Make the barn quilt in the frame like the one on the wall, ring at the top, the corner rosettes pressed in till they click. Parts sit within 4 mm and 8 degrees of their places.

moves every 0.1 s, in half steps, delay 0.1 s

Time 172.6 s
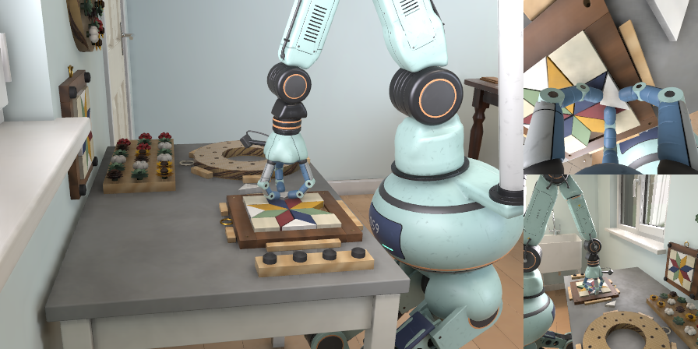C519 R513610520498600506576498565024t500479632i519510633m484508632e550468521

Ri498499499
Rt500501500i499500500m501500500
Rt500499500i501501500m499501500
Rt500497500i502501500m498501500
hold
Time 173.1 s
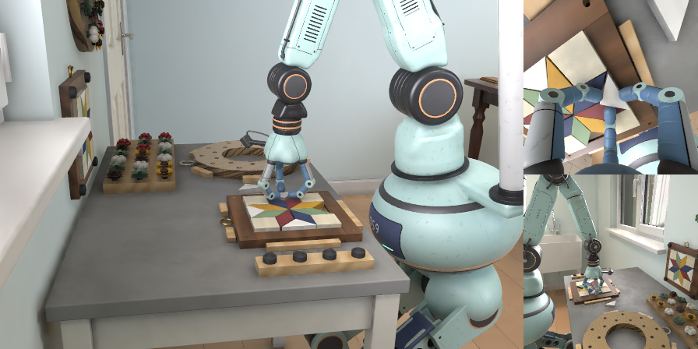C519 R514610520498600506576498565025t500479632i520511633m484508632e550468521

Rt500498500i501500500m496502500
Rm497502500
Ri499500500m498502500
hold
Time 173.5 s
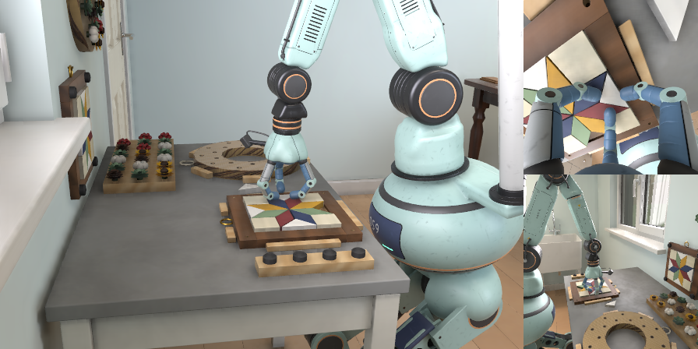C519 R514610520498600506576498565030t500477632i520511633m480511632e550468521

hold
R500492500
R500482500
R500476500496500499500
R500472500493500499500
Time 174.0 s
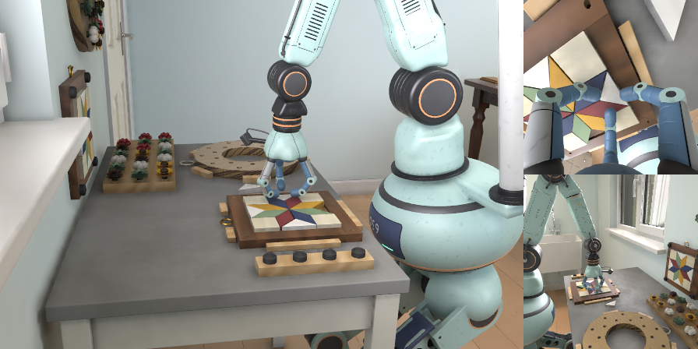C519 R514607520498600506576498565030t500477632i520511633m480511632e554466522

R500474500493500496500
R500478500493500496500
R497488500
hold
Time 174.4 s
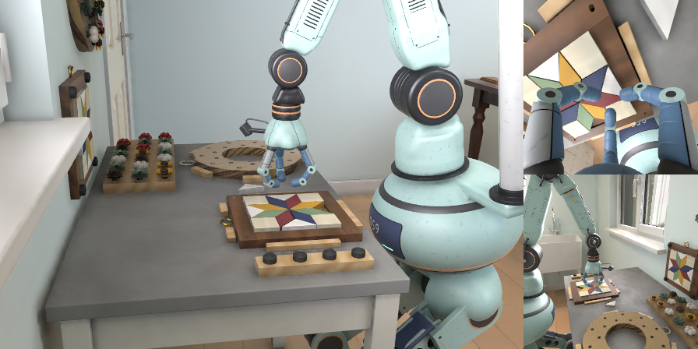C519 R514602520500600500576500565030t500477632i520511633m480511632e558464523

R500500500
hold
B499500500
B490500500
B475499500
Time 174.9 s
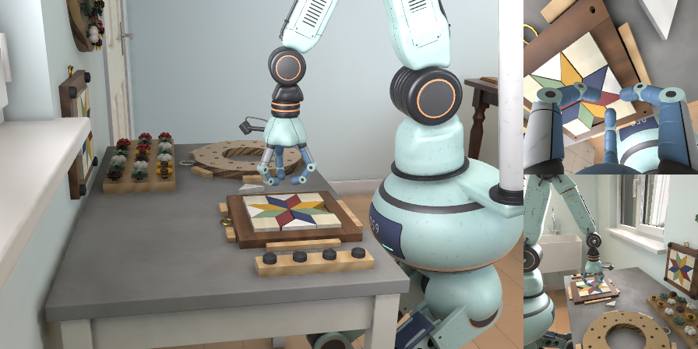C519 R514602520500600500576500565030t500477632i520511633m480511632e558464523

B461498500
B453498500
B453498500
B463498500
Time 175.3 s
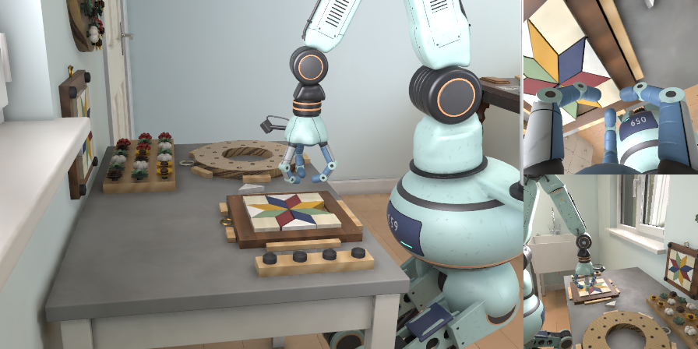C519 R528602525500600500576500565030t500477632i520511633m480511632e572464528

B479499500
hold
hold
hold
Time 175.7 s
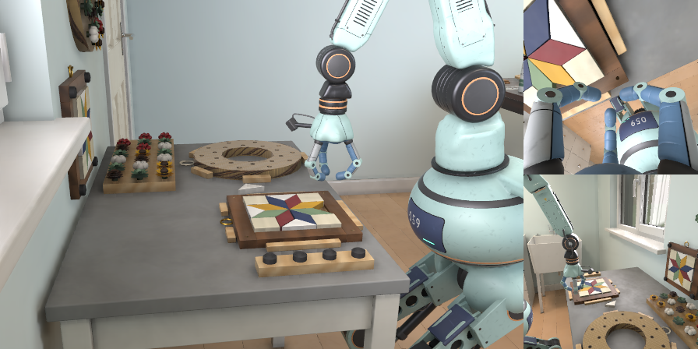C519 R538602528500600500576500565030t500477632i520511633m480511632e582464531

hold
hold
hold
hold
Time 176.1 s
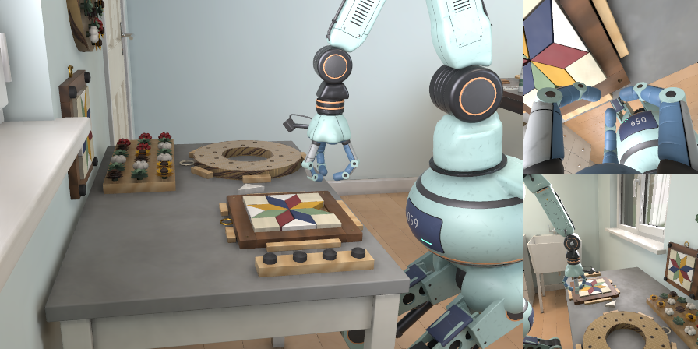C519 R537602528500600500576500565030t500477632i520511633m480511632e582464531

R492500503500486500500t500497500i503502500m497502500
R483500507498472499500
R475500510498466499500
R467500514499466502500
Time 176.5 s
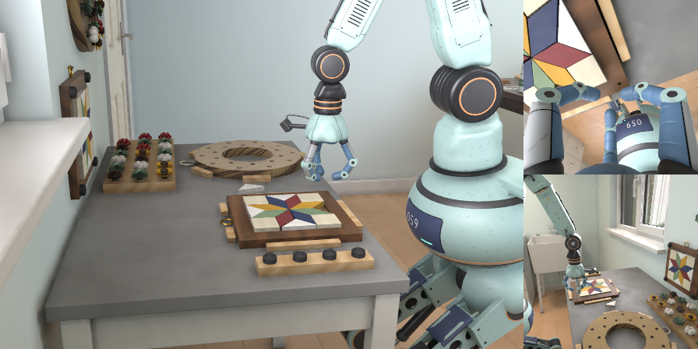C519 R535602529501600500566500575035t500474632i522512633m478512632e580465531

R457500518499466502500
R450500520500466500500
R446500522498466499500
R443500522497466500500
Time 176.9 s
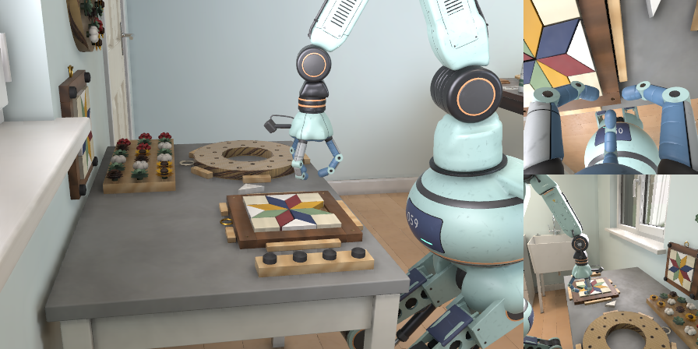C519 R525602533501600499544500590036t500474632i523513633m477513632e573468532

R443500522499466502500
R443502522499466502500
R443504522499466502500
R444504525499466502500
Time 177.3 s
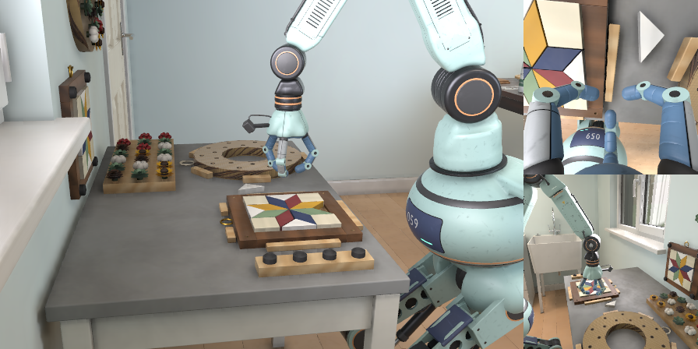C519 R513602538501600498520502598036t500474632i523513633m477513632e565472534

R445506524499466502500
R443510522499466502500
R449516519499466502500
R457520518499466502500
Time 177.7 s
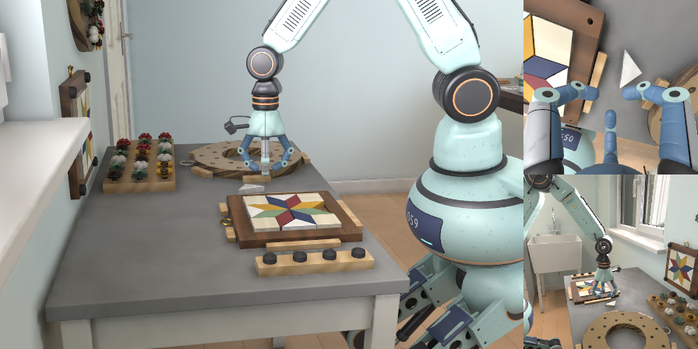C519 R502603543501600497497503600036t500474632i523513633m477513632e558476536

R468524515499466502500
R478526510499466502500
R486524504499466502500
R493520502499468502500
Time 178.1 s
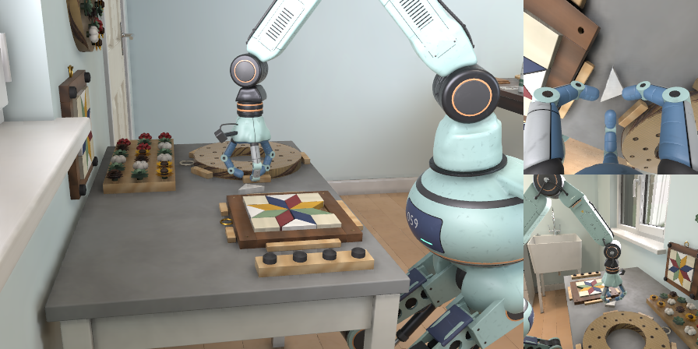C519 R494609546502600496468504595036t500474632i523513633m477513632e550482538

R500512500499482502500
hold
hold
R499506502502498501500
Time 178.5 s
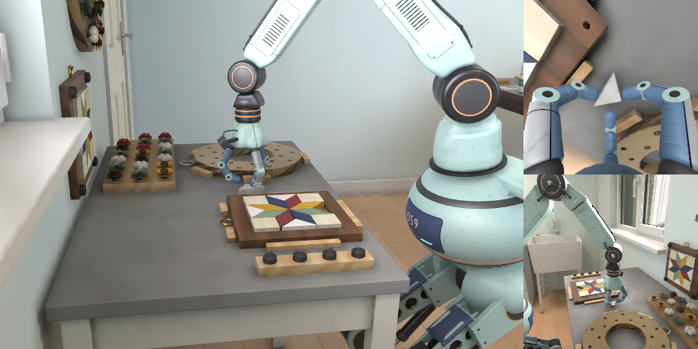C519 R494611546501600496457504590036t500474632i523513633m477513632e549483539

R499512504
R500514503
R500514500
R500510500
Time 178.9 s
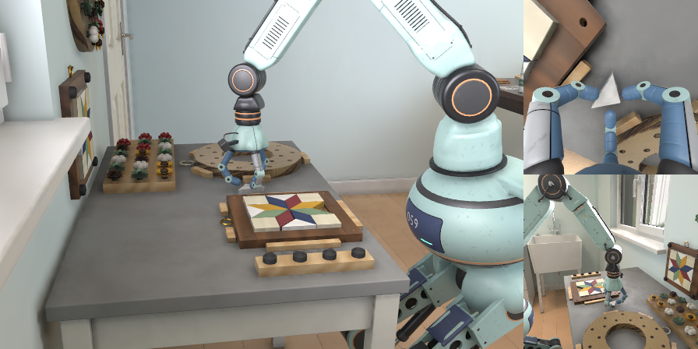C519 R494613546501600497456504590036t500474632i523513633m477513632e548484539

hold
R500500500
Rt500506500i495498500m505497500
Rm509495500
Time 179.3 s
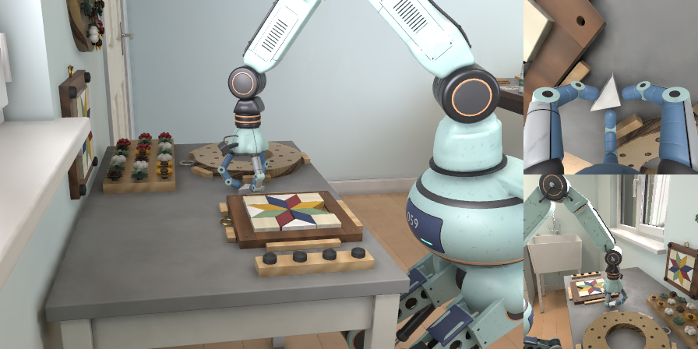C519 R494614546501600497457504590036t500474632i523513633m477513632e547484539

Ri495497500m504498500
Rt500503500i495497500m505498500
Rt500498501i496497500m500500499
Rt500499500i498499499m503498499
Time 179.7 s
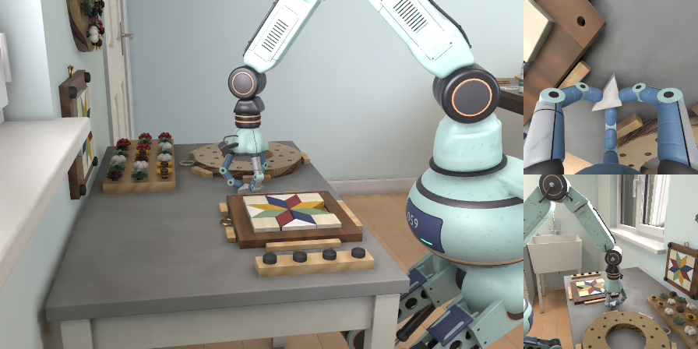C519 R494614546501600497457503590025t500479633i518510634m483510633e547484539

Rt500501498i497498497m504497497
Rt500501499i499499498m503498499
hold
Rm502499499
hold
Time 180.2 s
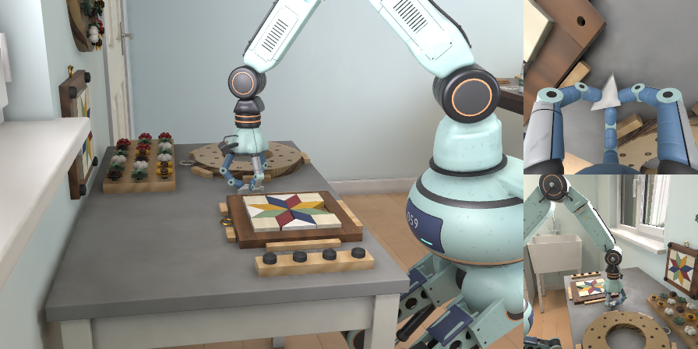C519 R494614546501600497457504590024t500478632i517510632m484509632e547484539

R500500500m501498499
R500492500
R500482500500498500500
R501474498500486500500t500503499i498499499m502498499
R505468494500472500500
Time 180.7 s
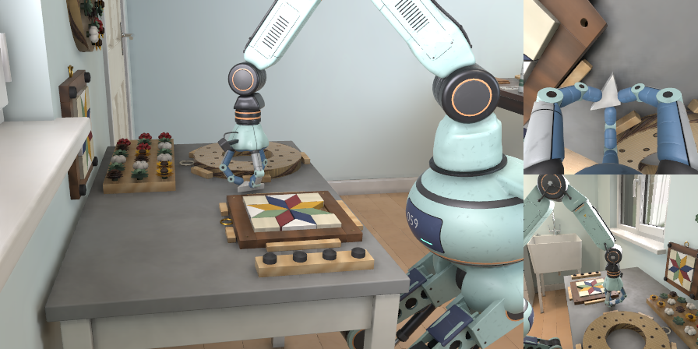C519 R494611546501600497453503588024t500478632i517510632m484509632e549483539

R514462483500466500500
R525458474500466500500
R536462465500466500500
R543472457500466500500
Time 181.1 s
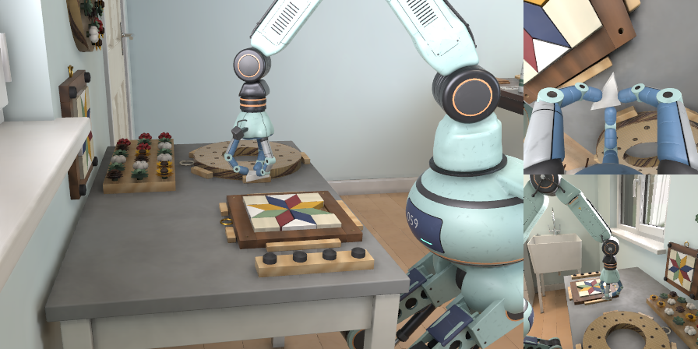C519 R499602541501600497432503573024t500478632i517510632m483509633e557476536

R546482453500466500500
R548488451500466500500
R549494450500466500500
R549496450501466498500i499497499m503497498
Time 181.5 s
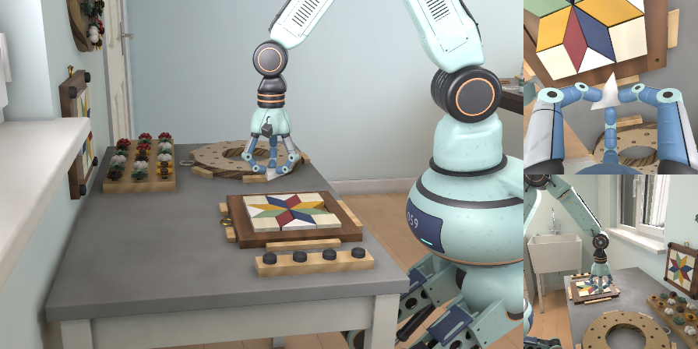C519 R509599530501600498415502553024t500478632i517510632m483509633e566471532

R549498450500466497500t500503498
R549502450498466499500
R549504450498466499500
R548504451498466499500i498498499
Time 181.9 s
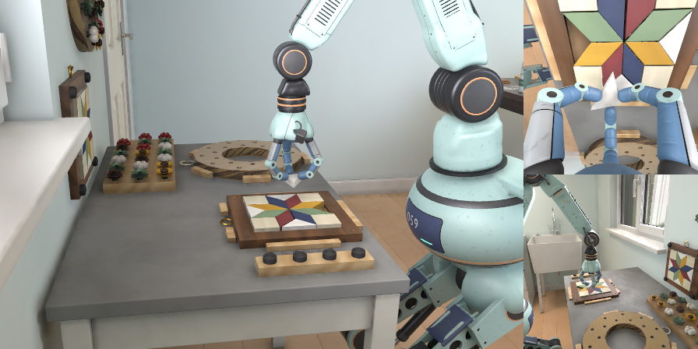C519 R520600519502600499404502529024t500478632i517509632m484509633e572469529

R546508453498466499500
R544512456498466499500
R536514462498466499500
R529518470500466500500
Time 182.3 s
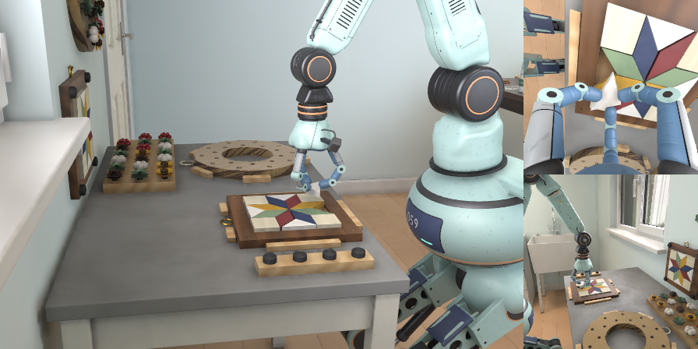C519 R530602510503600499400503503024t500478632i517509633m484509633e575468526

R520520480501466498500
R511518488500468497500
R504512495498482499500
hold
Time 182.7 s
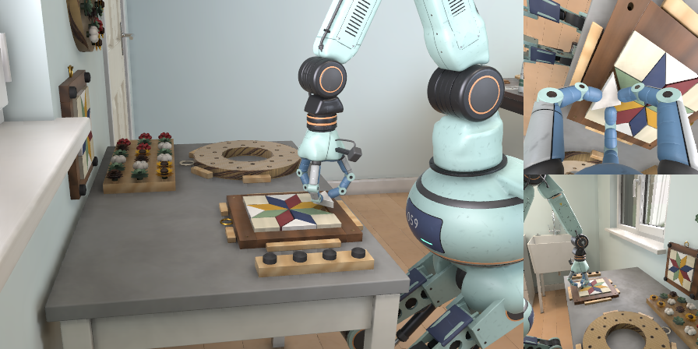C519 R533606507504600501402504482024t500478632i517509633m484509633e572469524

hold
hold
R501504498498502499500
R504508498
R504510498498502499500
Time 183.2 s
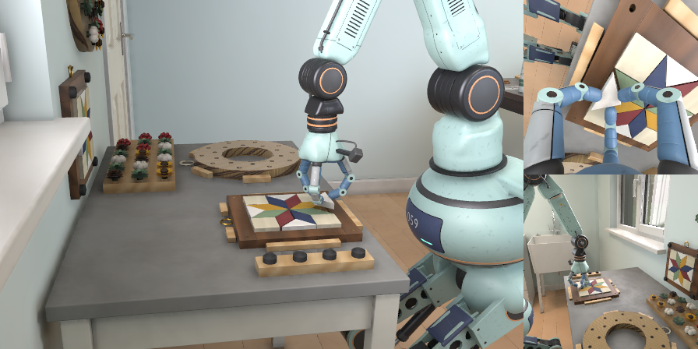C519 R533606507504600500402504482024t500478632i517509633m484509633e572469524

R501510498
R498510499
R496508499
R496506499
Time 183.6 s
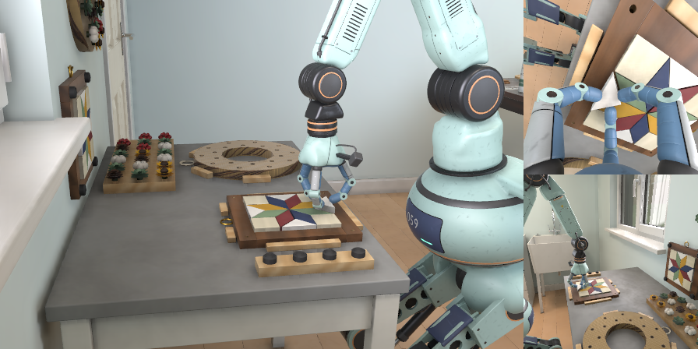C519 R533608506505600499402504483024t500478632i517509633m484509633e570470523

R498506499
hold
R500502500t500502499i499499500m502498499
Rt500501500m501499500
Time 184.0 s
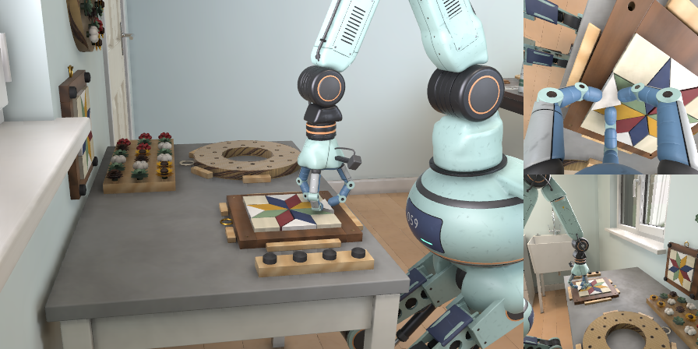C519 R533609506504600499402504483024t500478632i517509633m484509633e569471523

Rt500499500i501501500m499501500
Rt500497500i502501500m498501500
hold
Rt500499500i502502500m497502500
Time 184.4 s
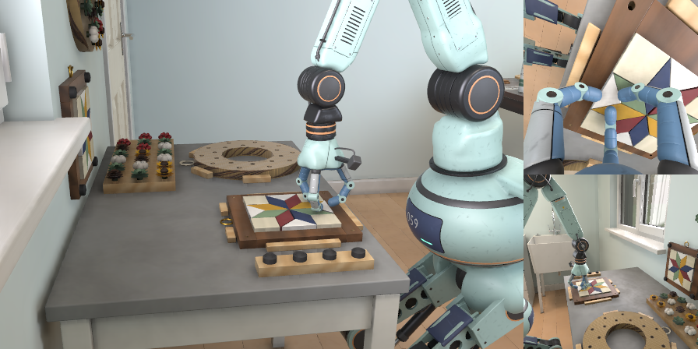C519 R533610506504600499402504483027t500476633i518510633m483510633e569471523

Rt500501500
hold
hold
R500492500
R500482497500502500500t500498500i502501500m498501500
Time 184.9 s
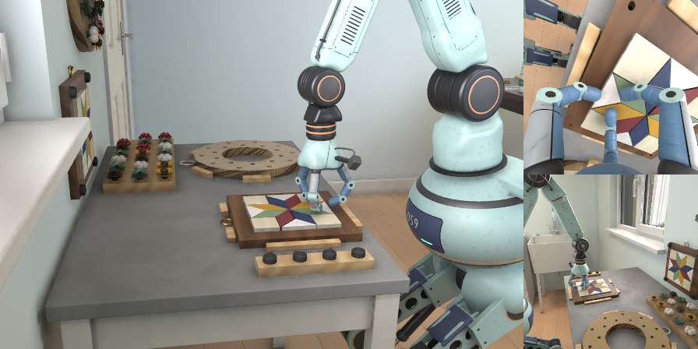C519 R533609506505600499402504483030t500477633i520511633m480511633e569470523

R499472480502508501500
R499468459502514501500
R498474432502518501500
R497484410502518501500
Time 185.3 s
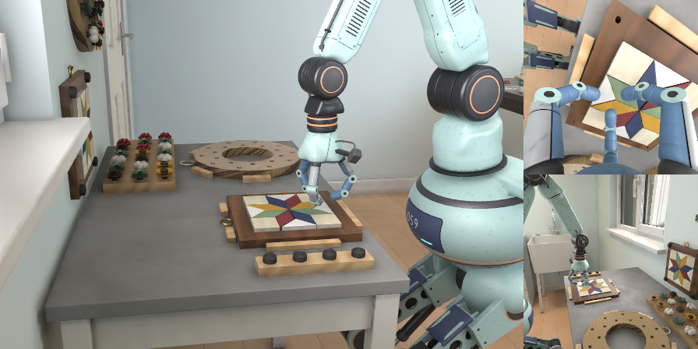C519 R533603500504600500401504490034t500475633i521512633m479512633e573469522

R497492397502518501500
R497498397500518503500
R495500397499518502500
R496504398499518502500
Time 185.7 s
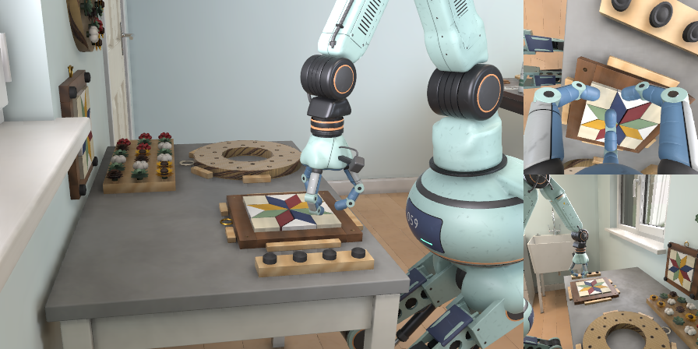C519 R532602478502600501400502504034t500475633i522512633m479512633e571472513

R496510404499518502500
R499516414499518502500
R499522438499518504500
R499524462499516504500
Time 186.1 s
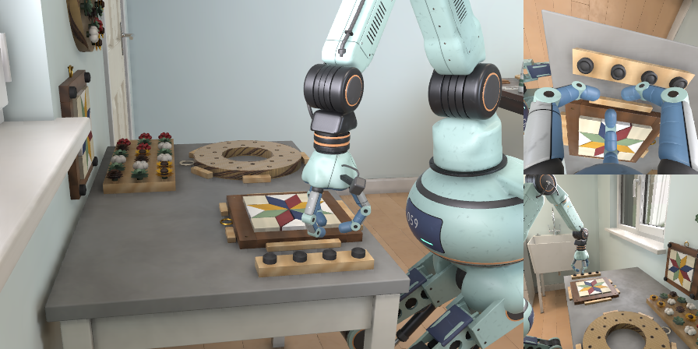C519 R531604458501600501402501518034t500475633i522512633m479512633e567478502

R499514483499510502500
hold
hold
hold
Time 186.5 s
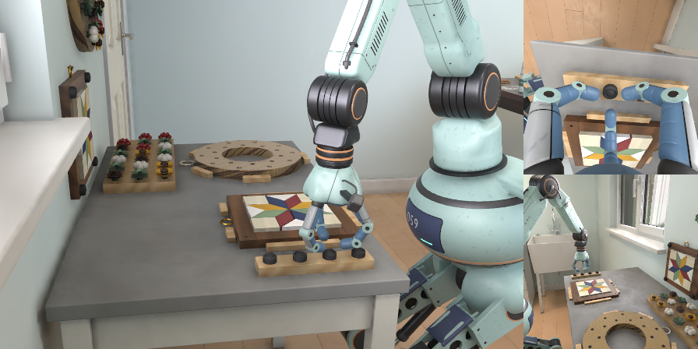C519 R531607454500600500403500524034t500475633i522512633m479512633e566480501

R500508500
R501514498
R501518498
R501520498
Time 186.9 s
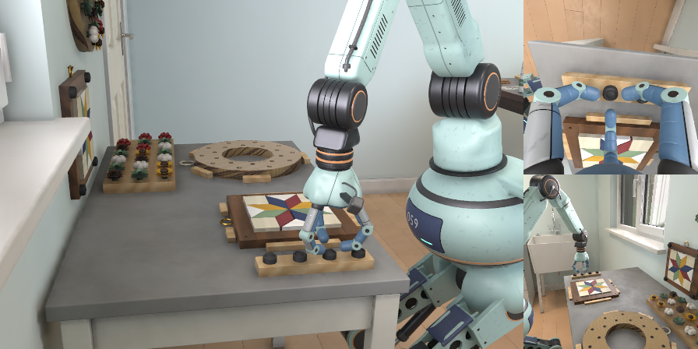C519 R531609454500600500403500524034t500475633i522512633m479512633e565481499

R500514500
R500506500
hold
Rt500507500i494497500m505497500
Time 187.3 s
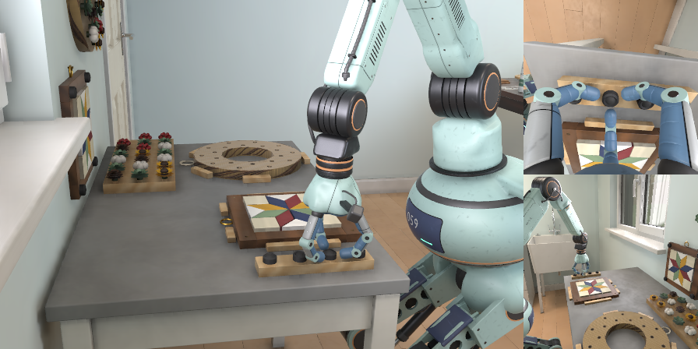C519 R531611454500600500403500524034t500475633i522512633m479512633e565482499

Rt500502500i498499499m502499499
Rt500504499i496498498m504498498
Rt500504500i495497500m505497500
Rt500509500i496498500m504498500
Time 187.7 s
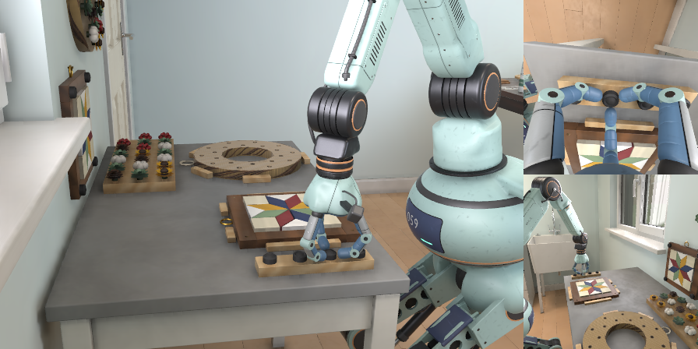C519 R531611454500600500403500524025t500479632i517510632m482510632e565482499

Rt500503501i497498501m503498501
Rt500499500i499500500m501500500
Rt500499498i497497497m503497497
Rt500502497i494496496m506496496
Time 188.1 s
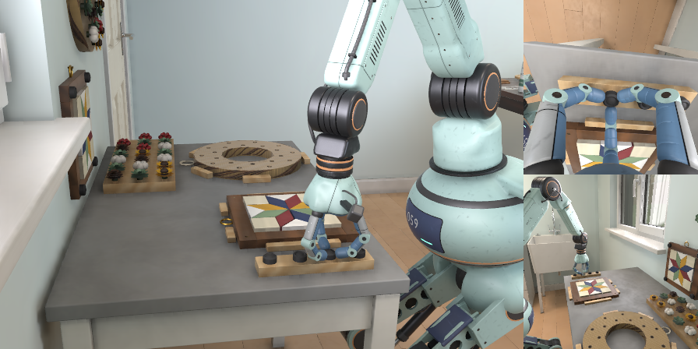C519 R531611454500600500403500524021t500481633i516509633m484509633e565482499

hold
Ri497498499m503498499
Rt500504499i497498499m503498499
Ri496497498m504498498
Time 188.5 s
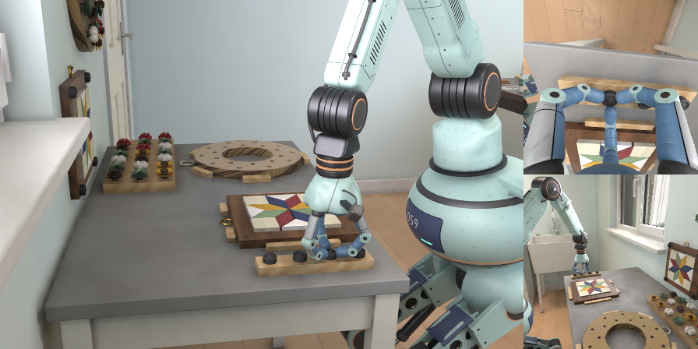C519 R531611454500600500403500524018t500482632i514508632m486508632e565482499

hold
hold
R500490500
R502478501500502500500
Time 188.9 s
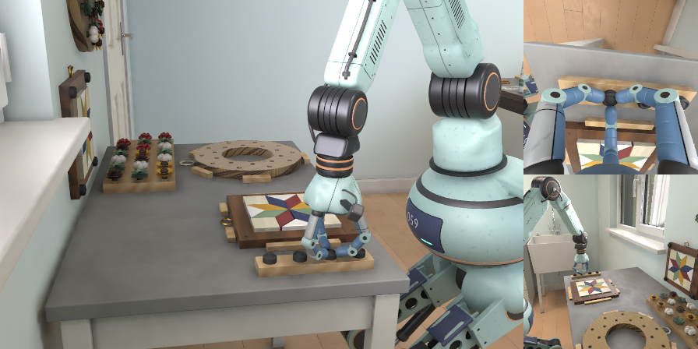C519 R531610454500600500403500524018t500482632i514508632m486509632e565481499

R503466508500508500500
R508460521500516500500
R521466543500518500500
R533476563500518500500
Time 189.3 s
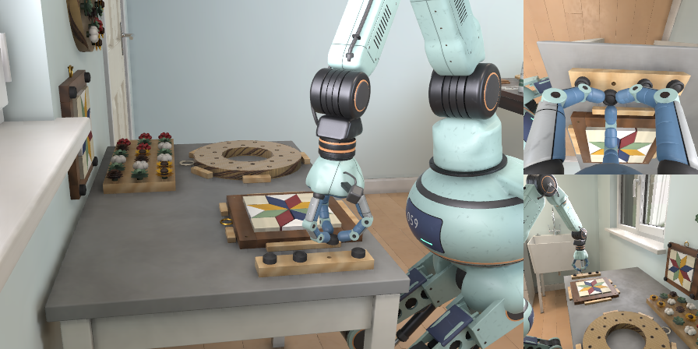C519 R534602459499600500406500534018t500482633i514508632m486508632e570475505

R538486575500518500500t500504497m503497498
R541496578501520498500
R536502571501520498500
R530504560501518498500
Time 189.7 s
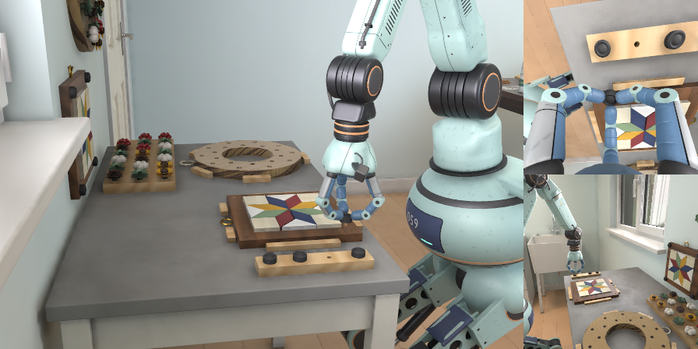C519 R542601475500600500412500547018t500482632i514508632m486508632e576469515

R523508547500518500500
R516512530500518500500
R508510515
R500504503503502500500
